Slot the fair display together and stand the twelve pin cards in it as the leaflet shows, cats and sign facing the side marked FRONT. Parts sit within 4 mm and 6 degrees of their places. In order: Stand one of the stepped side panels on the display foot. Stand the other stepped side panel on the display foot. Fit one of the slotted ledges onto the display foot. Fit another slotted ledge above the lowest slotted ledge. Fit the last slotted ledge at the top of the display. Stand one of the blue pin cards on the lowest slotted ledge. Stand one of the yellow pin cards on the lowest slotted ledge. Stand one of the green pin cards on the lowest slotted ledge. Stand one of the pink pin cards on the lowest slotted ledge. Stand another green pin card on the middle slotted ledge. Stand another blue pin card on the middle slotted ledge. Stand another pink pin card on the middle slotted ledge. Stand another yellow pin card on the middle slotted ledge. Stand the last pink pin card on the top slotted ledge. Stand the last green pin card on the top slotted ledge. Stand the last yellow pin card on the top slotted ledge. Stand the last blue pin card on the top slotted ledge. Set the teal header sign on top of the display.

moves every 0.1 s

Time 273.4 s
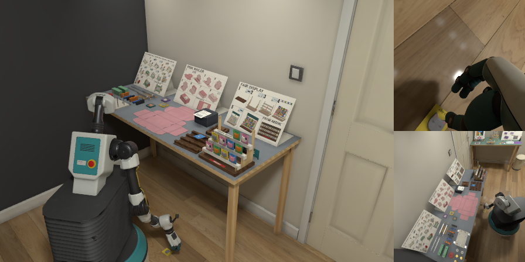C528 R462927649475595517578530446029t515525625i524569625m506568625r490540566l478539559e419812614

R511492499500479498500
R509494500499480498500
R508495501500480498500
R507495502500480499500
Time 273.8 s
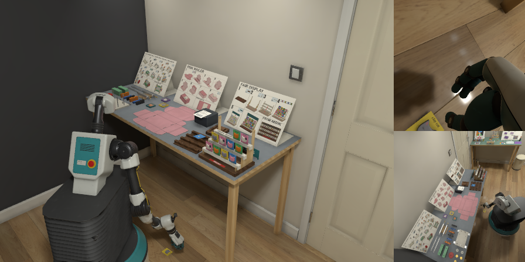C528 R466925648473596509591528469029t515525625i524569625m506568625r490540566l478539559e421811611

R506495502500480499500
R505496504500479498500
R503496504500479498500
R501497505500479498500
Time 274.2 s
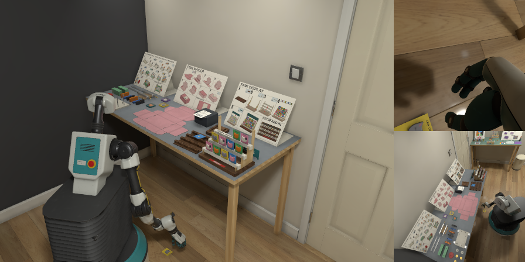C528 R468924649473596502596527495029t515525625i524569625m506568625r490540566l478539559e423810610

R500497507500480499500
R499497508500480499500
R498497509501480499500
R497498508501480499500
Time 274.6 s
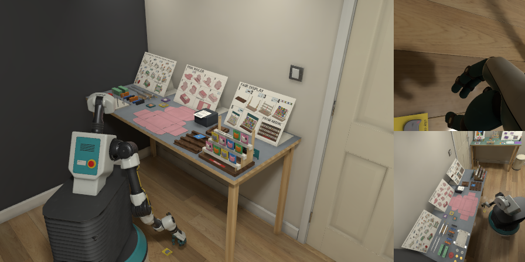C528 R468924652475597494594525522029t515525625i524569625m506568625r490540566l478539559e423809609

R496498508501480499500
R495498508501479498500
R495498508501479498500
R493499508500480499500
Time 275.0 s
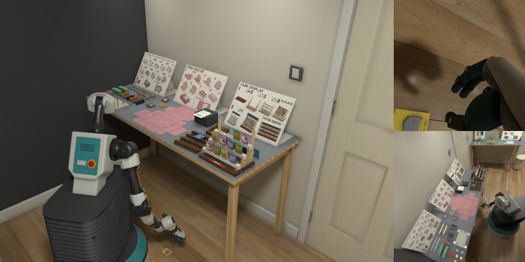C528 R467924655480597489585523547029t515525625i524569625m506568625r490540566l478539559e423809609

R491499509501480499500
R488499509501480499500
R486500508501480499500
R485500508501480499500
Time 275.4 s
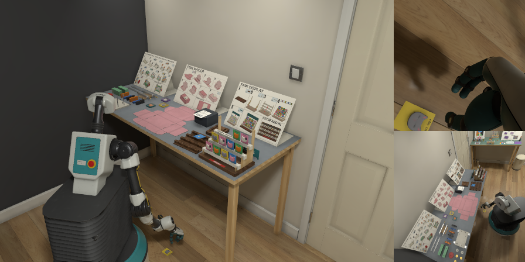C528 R463924658484598485570522568029t515525625i524569625m506568625r490540566l478539559e422810609

R485500507501480500500
R484500507501479500500
R484500507501479499500
R484500506501479499500
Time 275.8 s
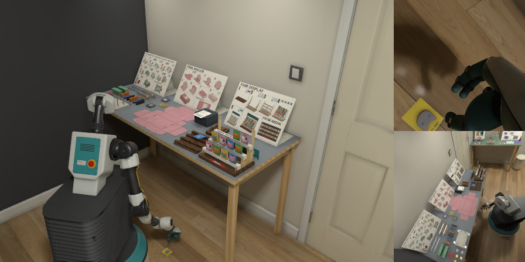C528 R457925661490598482549521585029t515525625i524569625m506568625r490540566l478539559e420810609

R485500505501480499500
R484500504501479500500
R483500503501479500500
R483500502501479500500
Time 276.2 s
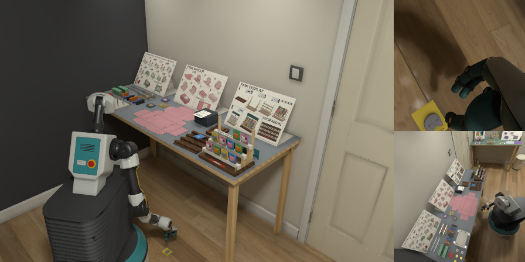C528 R451926662495598482524519595029t515525625i524569625m506568625r490540566l478539559e420810609

R482500501501479500500
R482500500501479500500
R481500500501479500500
R482500500501479500500
